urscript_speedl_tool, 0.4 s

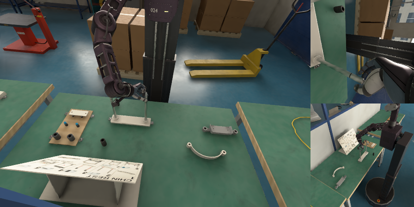R -22 513 517, 78 63 -2, -9 13 99, 24, tips 13 21 104, 20 58 105, 5 57 105, -8 33 56, -18 33 50. Base. Camera 741, 4 73 68, 100 -6 0

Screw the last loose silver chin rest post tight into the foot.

speedl(in_tool([0.001, 0.000, -0.001, 0.00, 0.00, 0.00]), a=5)
rq_move(202)
set_thumb([0.000, 0.011, -0.001])
set_index([0.000, -0.010, 0.000])
set_middle([0.000, -0.010, 0.001])
set_ring([0.000, 0.000, 0.000])
set_little([0.000, 0.000, 0.000])
set_base([0.000, 0.000, 0.000])
